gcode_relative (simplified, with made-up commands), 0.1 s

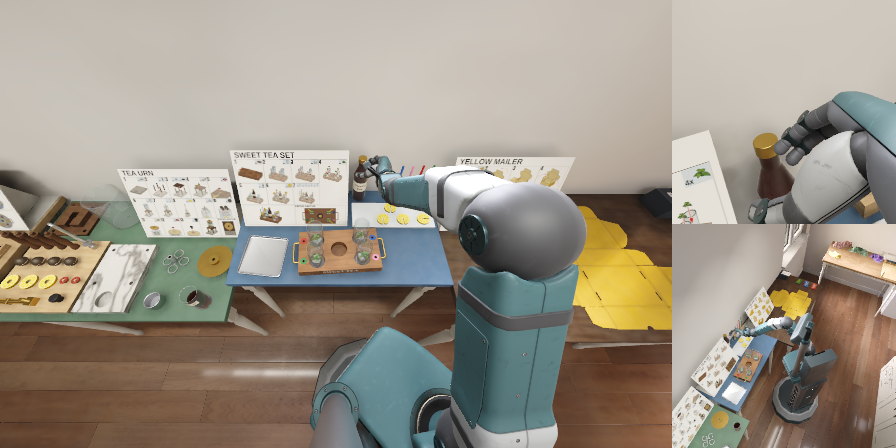R 471 556 238, -5 77 -63, 99 10 5, 47, tips 15 16 124, 21 78 125, 4 78 125. Base. Head 44 57. Camera -10 222 792, 38 38 -84, 70 -71 0

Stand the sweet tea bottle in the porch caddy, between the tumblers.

G91 G1 X14.0 Y2.7 Z-0.3 A2.2 B1.1 C-1.7 S46.5
M100 (thumb) 1.0 1.7 0.0
